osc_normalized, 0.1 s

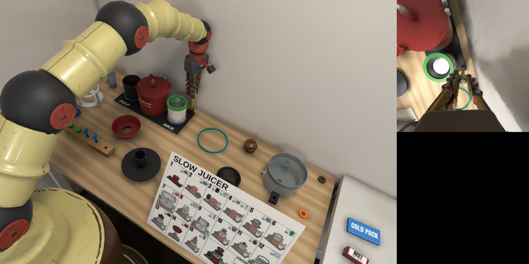R 799 -100 151, -1 0 -100, 93 -37 -1, 20. Base. Camera 8 -369 904, 61 17 -78, 37 -92 9

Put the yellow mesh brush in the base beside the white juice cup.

[0.001, -0.005, -0.016, 0.000, 0.000, 0.000, 0.85, 0.000, 0.000, 0.000]
